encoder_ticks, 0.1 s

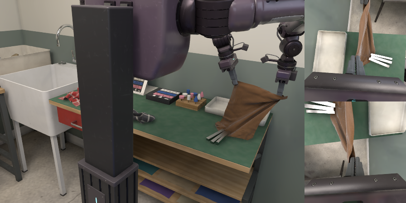R joints 100 50 -117 78 -68 8 26, 569 -359 1038, 9 1 -100, 99 5 9, 2. L joints 93 -4 -107 64 -51 8 75, 564 -166 1060, 17 -38 -91, -99 -8 -15, 2. Torso joints 874. Base. Camera -565 -488 1404, 76 53 -38, 58 -81 2
3189,2619,720,2932,1276,2139,2339,2,3105,2005,833,2774,1469,2138,2904,2,874,0,0,2048

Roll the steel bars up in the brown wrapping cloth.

3202,2611,740,2957,1264,2128,2371,1,3133,2032,837,2809,1438,2130,2907,5,874,0,0,2048
